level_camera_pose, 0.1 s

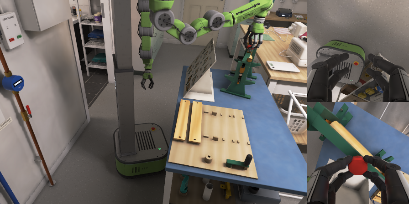R 628 441 1293, -1 100 1, 29 1 -96, 22, tips 19 -19 145, 18 19 145, -18 17 145, -18 -17 145. L -27 1022 1736, -1 98 -21, 91 10 40, 40, tips 18 28 147, 18 -27 147, -18 -27 147, -18 27 147. Base. Camera 1574, 2 56 83, 100 -3 0
R657610573499600501529501404022t500500500i500500500m500500500r500500500 L493755684499598479591510540040t500500500i500500500m500500500r500500500 B500500500

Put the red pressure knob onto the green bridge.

R657611573499600501482501402007t498524488i502464480m503468483r503533482
